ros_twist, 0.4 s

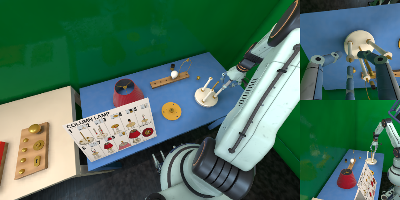R 315 -417 176, 2 1 -100, 54 84 1, 44, tips 0 -30 147, 26 15 147, -26 15 147. Base. Head -18 61. Camera 35 189 793, 46 -15 -87, -31 -95 0

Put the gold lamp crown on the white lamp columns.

twist: {linear: {x: 0.003, y: 0.135, z: 0.132}, angular: {x: 0.00, y: 0.01, z: -0.05}}
gripper: {position: 0.046}
thumb: {thumb_x: 0.000, thumb_y: 0.000, thumb_z: 0.000}
index: {index_x: 0.000, index_y: 0.000, index_z: 0.000}
middle: {middle_x: 0.000, middle_y: 0.000, middle_z: 0.000}
cmd_vel: {linear: {x: 0.000, y: 0.000}, angular: {z: 0.000}}
head: {pan: 0.00, tilt: 0.00}
